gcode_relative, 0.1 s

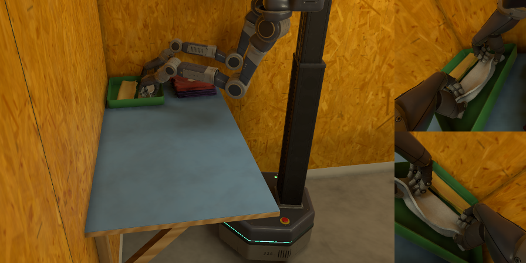R 637 -196 834, 17 -1 -99, 97 20 16, 19, tips 15 30 124, 21 64 125, 4 63 125, -12 64 121, -28 65 109. L 611 -47 833, 15 -20 -97, -92 32 -21, 17, tips 15 -31 124, 21 -64 125, 4 -63 126, -12 -61 122, -28 -64 110. Base. Camera 272 1568 1564, 6 -86 -50, -100 -6 -1

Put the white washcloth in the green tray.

T1 G91 G1 X-1.2 Y-0.3 Z0.0 A-0.3 B0.9 C0.0 S18.3
T2 G91 G1 X-1.1 Y-0.5 Z-0.1 A-0.3 B1.0 C0.0 S10.7
T2 M100 (thumb) -0.3 1.2 0.4
T2 M100 (ring) 0.0 1.1 0.1
T2 M100 (little) 0.0 1.1 0.0
